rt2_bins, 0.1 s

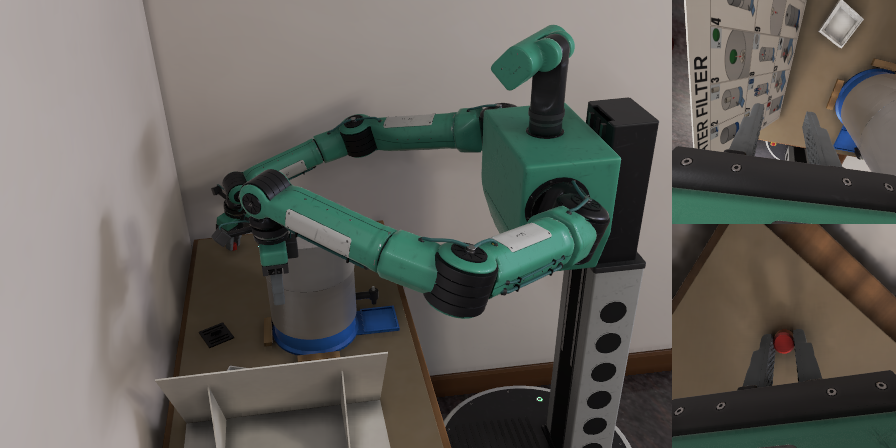R 820 -412 39, 19 -16 -97, -65 -76 0, 21. L 663 300 359, 0 0 -100, 5 -100 0, 42. Base. Camera 596 1415 1150, -4 -86 -51, -99 8 -6

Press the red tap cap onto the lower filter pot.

0 128 128 128 128 128 128 255 128 128 128 128 128 128 158 128 128 128
